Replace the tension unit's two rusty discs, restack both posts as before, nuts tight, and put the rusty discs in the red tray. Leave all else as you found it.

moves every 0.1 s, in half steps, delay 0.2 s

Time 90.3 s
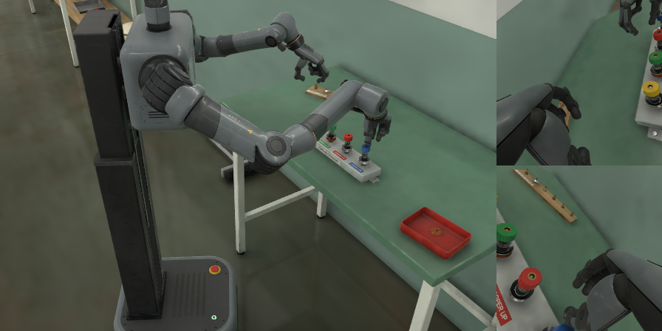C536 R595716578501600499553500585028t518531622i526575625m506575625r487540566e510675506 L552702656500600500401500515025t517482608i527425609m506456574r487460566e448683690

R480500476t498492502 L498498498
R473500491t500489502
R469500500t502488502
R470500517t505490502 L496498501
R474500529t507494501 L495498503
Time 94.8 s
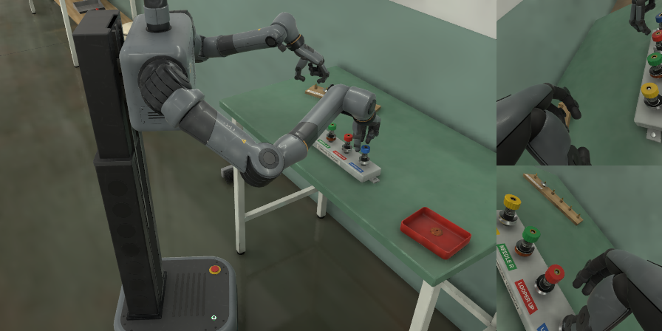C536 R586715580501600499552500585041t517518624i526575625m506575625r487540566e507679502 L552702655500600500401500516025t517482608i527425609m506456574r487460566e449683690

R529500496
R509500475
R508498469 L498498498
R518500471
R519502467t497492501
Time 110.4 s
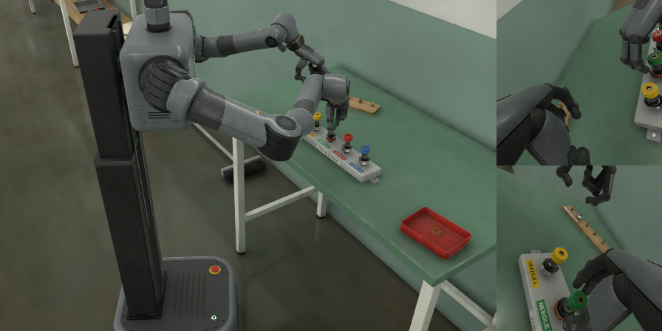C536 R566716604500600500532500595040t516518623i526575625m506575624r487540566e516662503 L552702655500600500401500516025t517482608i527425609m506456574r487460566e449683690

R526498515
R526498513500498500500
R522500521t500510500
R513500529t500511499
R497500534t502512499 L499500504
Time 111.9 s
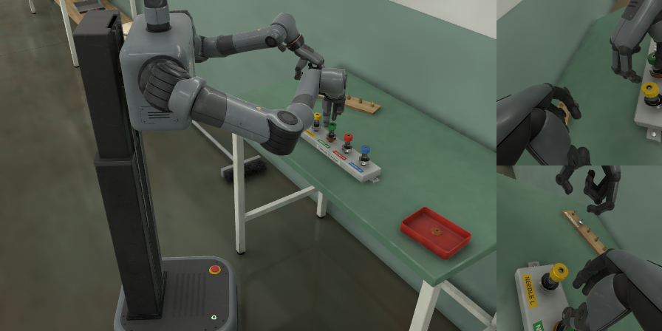C536 R565715611500600500531500595033t522525623i526575625m506575624r487540567e517662509 L552702655500600500401500515025t517482608i527425609m506456574r487460566e449683690

R539502499t491497500
R531502518t491504499 L504502503
R515498529t494507499e508490530 L501502504
R498496532t497508499
R482496527t501508500 L496498501
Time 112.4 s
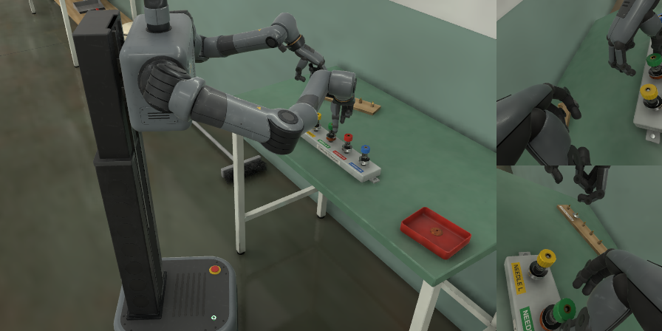C536 R572716609499600499532501595048t515511624i526575625m506575624r487540567e518661511 L552702654500600500401500516025t517482608i527425609m506456574r487460566e449683690

R473498521t504508500
R465498511t508506501
R461500501t510503501
R469502484t510496501
R484504468t508491501
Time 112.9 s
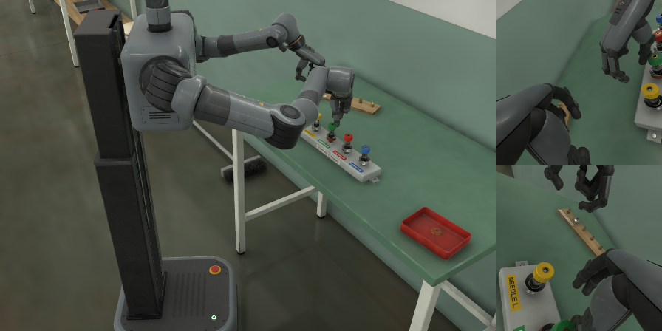C536 R569715615500600500531500595033t508526622i526575625m506575624r487540567e518661514 L553702655500600500401500516025t517482608i527425609m506456574r487460566e449683690

R503504464t505489501
R519504467t501488501 L505502495
R529502477t497490501 L505502497
R535502489t495491501
R536502501t490498501
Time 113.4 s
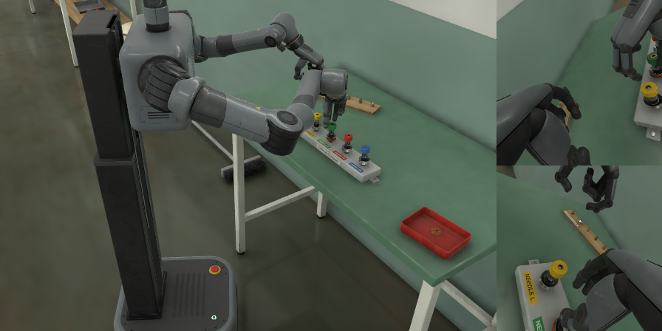C536 R566715609499600500531500595039t526519623i526575625m506575624r487540567e517662508 L552702655500600500401500516025t517482608i527425609m506456574r487460566e449683690

R527502518t491505500 L504502503
R515500527t493509500
R500498533t497511500
R484498529t500512500 L495498503
R471498525t504512499 L496498501
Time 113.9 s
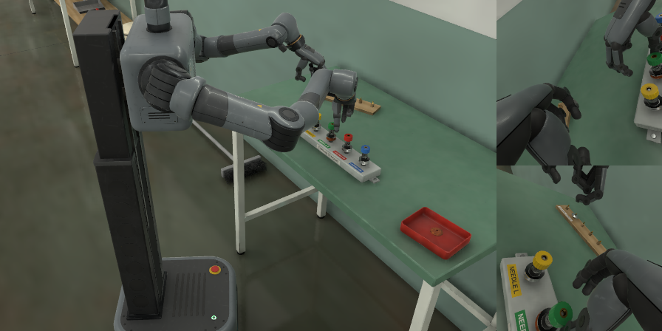C536 R572716610500600499532501595050t514509624i526575625m506575624r487540567e518661512 L552702655500600500401500516025t517482608i527425609m506456574r487460566e449683690

R463500513t508509500
R459502500t510505500
R469502482t510497501e496502471
R486504467t507493501e496498467 L499498496
R505502466t504492501
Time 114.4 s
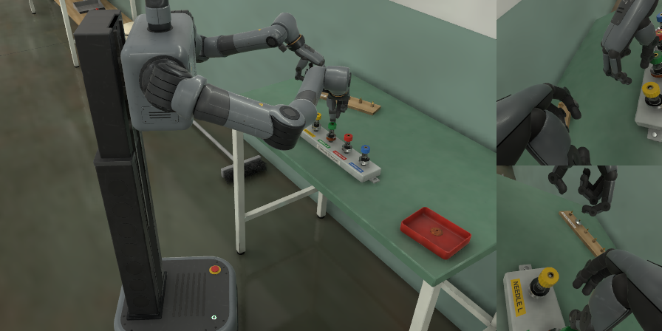C536 R567715615500600500531500595030t514529622i526575625m506575624r487540567e518662513 L552702656500600500401500516025t517482608i527425609m506456574r487460566e449683690

R518504469t500491501 L505502495
R518502469t497491501
R509500463t495490501
R505498466t493493501
Rt493498500
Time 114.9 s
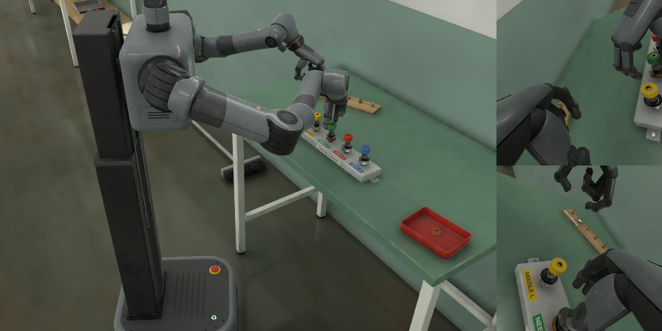C536 R566715607500600500532500595040t525519624i526575625m506575624r487540567e517661505 L552702655500600500401500516025t517482608i527425609m506456574r487460566e449683690

R498500498t496503500 L498498502
hold
Rt500503500
L500500502
R502500502
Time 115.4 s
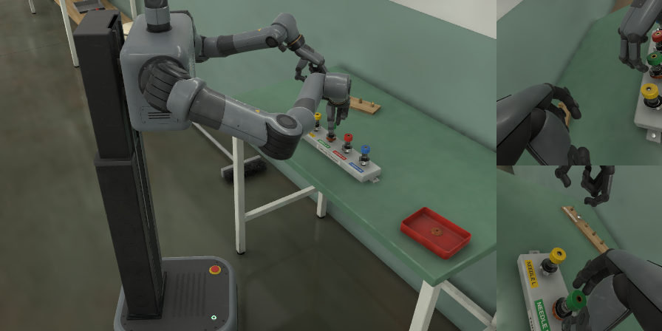C536 R566715604500600500532500595042t517517624i526575625m506575624r487540567e516661503 L552702655500600500401500516025t517482608i527425609m506456574r487460566e449683690

R505500515
R509502526 L500500498
R518502522
R526500513
R528500516t500509499
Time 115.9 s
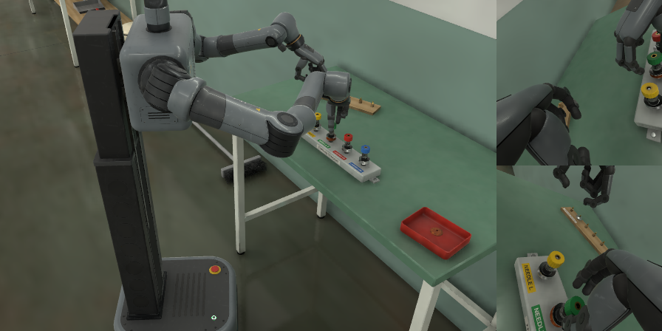C536 R567716607500600500532501595043t517515624i526575625m506575624r487540567e517661506 L552702655500600500401500516025t517482608i527425609m506456574r487460566e449683690

R520502524t500511499
R504500529t501512499
R490498533t503512499
R476498528t504510499 L497500504
R466500518t507507500 L498498502
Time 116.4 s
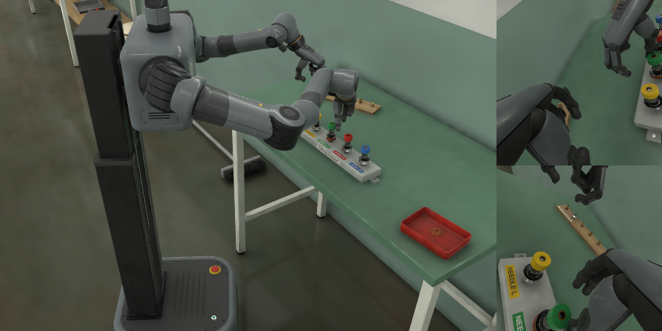C536 R573716612500600499532501595041t513517623i526575625m506575624r487540567e518660514 L552702655500600500401500516025t517482608i527425609m506456574r487460566e449683690

R464502499t507501501 L496498499
R471502484t505496501
R485502475t502493501
R498502469t500492501 L503500496
R512500470t498491501
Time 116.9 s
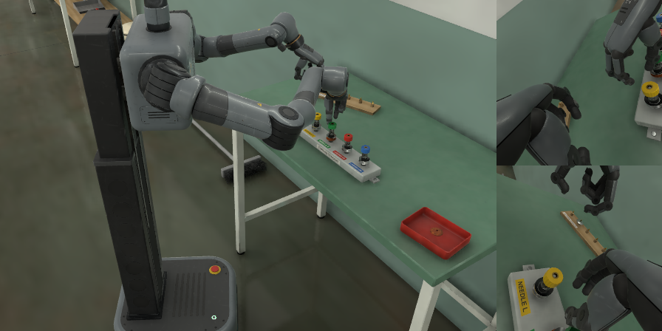C536 R566715614500600500531500595031t520528623i526575625m506575624r487540567e518662512 L551702656500600500401500515025t517482608i527425609m506456574r487460566e448683690

R521500474t496491501
R532500484t493491501e504488501
R540502492t492493500
R538502505t488500499
R524502525t491507499
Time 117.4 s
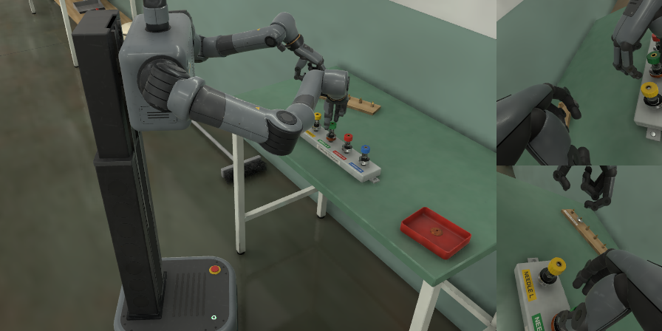C536 R567715609499600500532501595044t525515624i526575625m506575624r487540567e517661508 L551702655500600500401500516025t517482608i527425609m506456574r487460566e449683690

R506500534t496507500
R490498531t500506500 L495498505
R477496522t503505500
R469500512t506504500
R465502501t508500501
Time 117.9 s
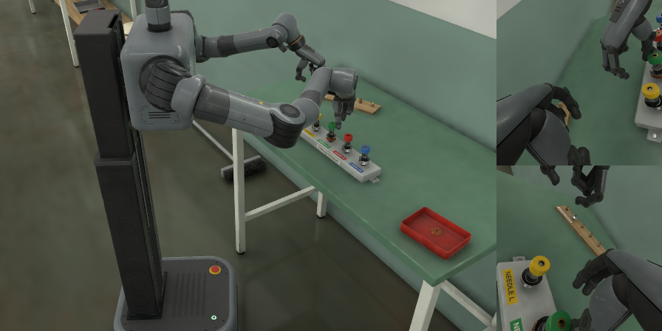C536 R572716613500600499532501595042t510517623i526575625m506575624r487540567e519660514 L552702655500600500401500516025t517482608i527425609m506456574r487460566e449683690

R466504487t509496502
R479506471t507491502 L496498497
R497504465t503491501
R512502470
R520500473t498496500 L504502499
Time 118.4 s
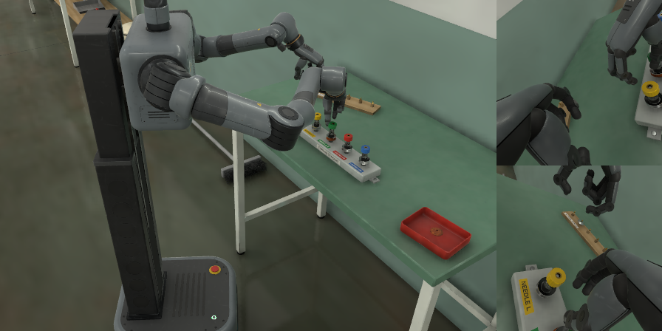C536 R565715613500600499531501595036t519522624i526575625m506575624r487540567e518661511 L551702656500600500401500515025t517482608i527425609m506456574r487460566e448683690

R511498474t495500500
R500496471t495503499 L500500502
R494496478t497503499
Rt499503500
hold
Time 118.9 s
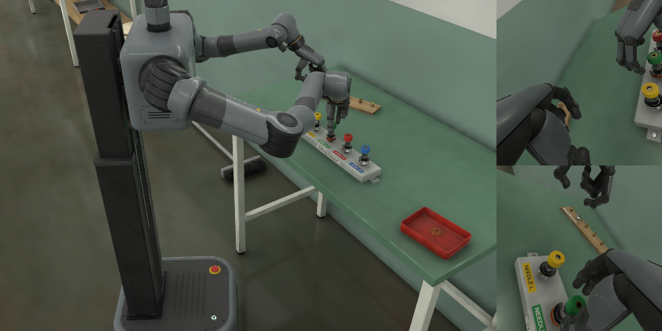C536 R567715605500600500532500595043t518516624i526575625m506575624r487540567e516661504 L552702655500600500401500516025t517482608i527425609m506456574r487460566e449683690

Rt500502500i500497500m500498500
Rt500505500i499494500m500495500
Rt500505500
Rt500505500i499494500m500495500
Rt500504500i499494500m500495500
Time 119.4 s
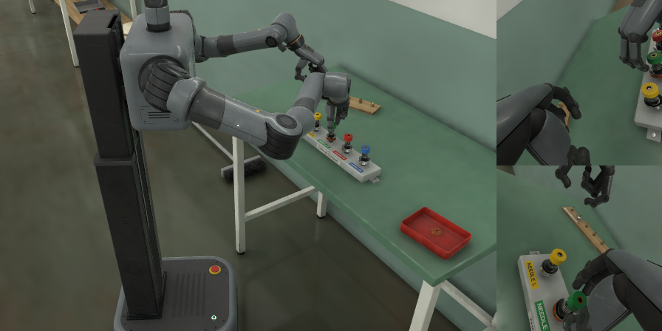C536 R566715604500600500532500595034t517521624i526570625m506572624r487540567e516661503 L552702655500600500401500516025t517482608i527425609m506456574r487460566e449683690

Rt500504500i499494500m500495500
Rt500504500i499494500m500495500
Rt500499500i500499500m500495500
Rm500495500
Rt500502500i500497499m500501500
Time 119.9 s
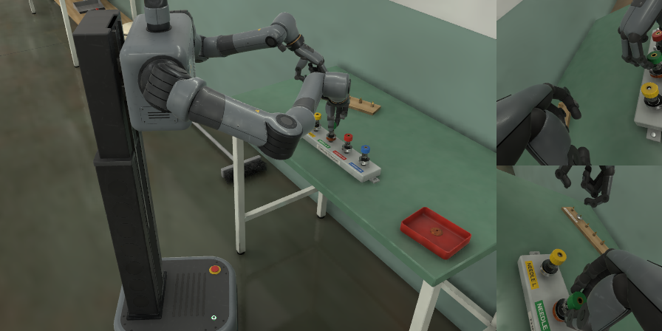C536 R566715604500600500532500595023t517526624i525564625m506565624r487540567e516661503 L552702655500600500401500516025t517482608i527425609m506456574r487460566e449683690

Rt500507499i499494499m500499499r500500499
Rt500508499m500498499r500500497
Rm500497499
R500498500r500500497
R500496500i500494498r500500497
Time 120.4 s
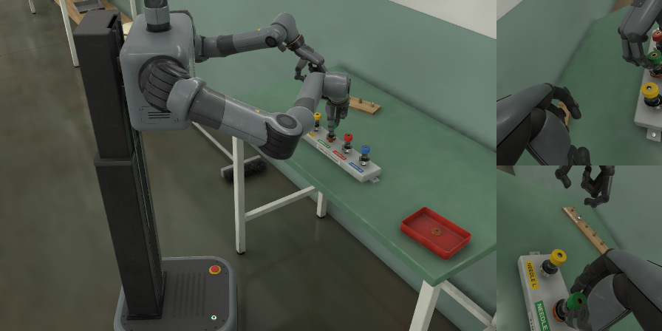C536 R566715604500600500532500595021t516526624i525563625m506563624r487540565e516661503 L552702655500600500401500516025t517482608i527425609m506456574r487460566e449683690

R500492500r500500497
R500492498
Rt502507498r500501498
hold
hold
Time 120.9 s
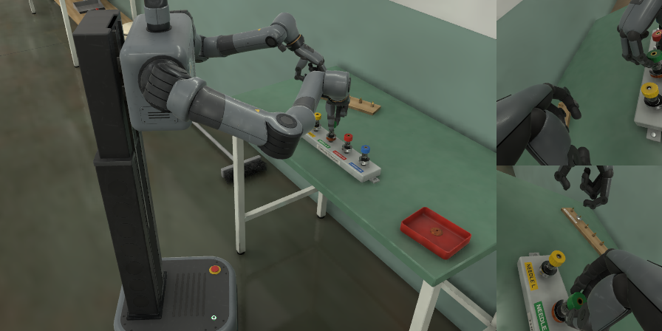C536 R566714604500600500532500595020t516526624i525563625m506563624r487540561e516661503 L552702655500600500401500516025t517482608i527425609m506456574r487460566e449683690

hold
R500488500t501508498
R502476498t501510498i499493498m500496499r500501498 L501500496
R514462493e505478495 L505502483
R528456483r500501498e507472495 L509506463498500500500
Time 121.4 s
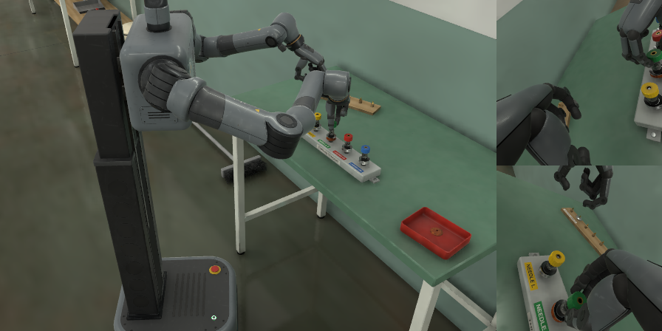C536 R566712604500600500532500595020t517526623i525563625m506563624r487541559e517660503 L552702655500600500401500516025t517482608i527425609m506456574r487460566e449683690

R548462473500506500500i499492498e507474497 L518510438496498499500
R564474466500510500500t501511498 L524514417496498501500
R574480464500510500500 L527514405496498501500
R574486464500510500500 L527514403
R572484463500510500500t501512497m500496498 L527514403496500499500
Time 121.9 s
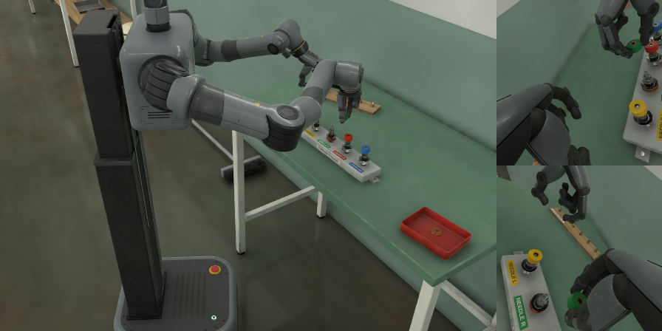C536 R576704599500600500535500594020t517526624i525562625m506562625r486543557e518655502 L555704642500600498401500515025t517482608i527425609m506456574r487460566e456686686

R569484463500508500500t502514497i499491497 L525514405494500501500
R561486467500508500500t502514496m500495498 L524514407494498501500
R547490477500506498500 L524514411496498499500
R525496487 L520510429496498499500
R507498495500502500500r500500499 L514506452
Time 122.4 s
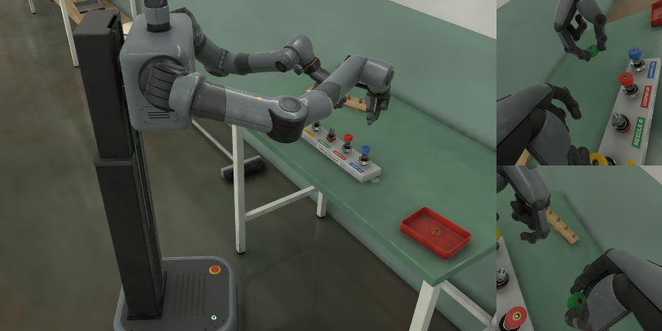C536 R595700589499600500543500590019t517526624i525562625m506562624r486543557e520651508 L562708616499600494401500514025t517482608i527425609m506456574r487460566e471691675

R500498500 L505504476
hold
L498500500
hold
hold
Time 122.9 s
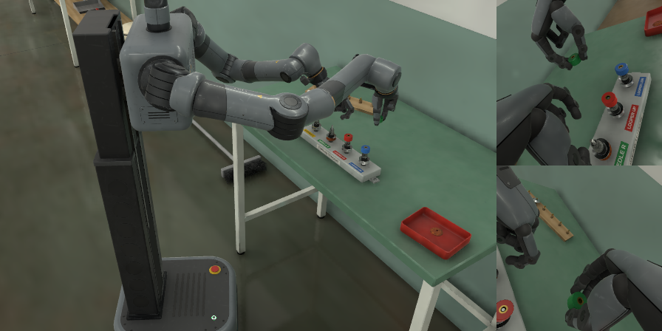C536 R598699587499600500545500589019t517526623i525562625m506562624r486543556e520651509 L565710605499600493401500513025t517482608i527425609m506456574r487460566e477693668

L500500500
L500508500
L502524500
L502538500
L502548500
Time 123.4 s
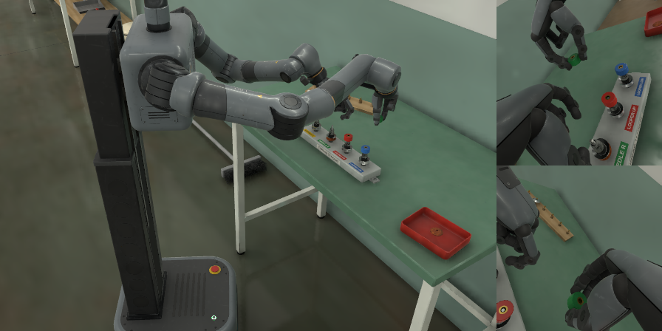C536 R598699587500600500545500589019t517526623i525562625m506562624r486543556e520651509 L565710605500600492401501513025t517482608i527425609m506456574r487460566e477693668

L500552500
L500554500
L500544500
L500530500
L500516500
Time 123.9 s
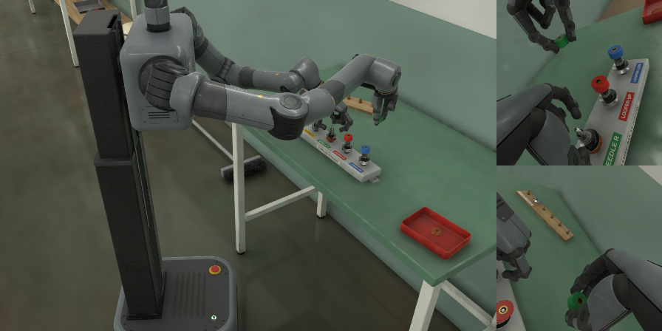C536 R598699587500600500545500589019t517526623i525562625m506562624r486543556e520651509 L566723605499600492401500513025t517482608i527425609m506456574r487460566e473696667

hold
hold
Lt501497499i500503499
Lt501494499i500505499
Lt500495500i499505500
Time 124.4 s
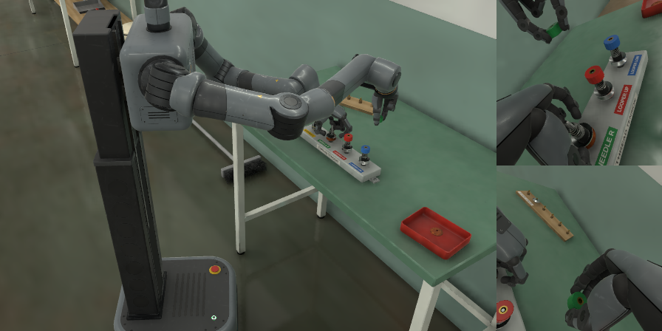C536 R598699587500600500545500589019t517526623i525562625m506562624r486543556e520651509 L566727605500600492401501513024t517482608i527425609m506456574r487460566e472697667

Li500505500
Lt500503500i500505500
Li499505500
Li499505500
Li499505500
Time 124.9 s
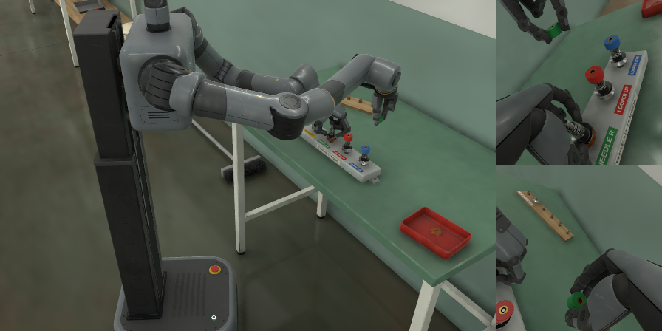C536 R598699587500600500545500589019t517526623i525562625m506562624r486543556e520651509 L566727605500600492401501513018t517480608i526434609m506456574r487460566e472697667

Lt500499500i500501500
Lt500496499i500502498m500500498r500500499
Lm500500497r500500497
Lt500496499i499504498m500500497
Lt501498500i500504499m500500497r500500497
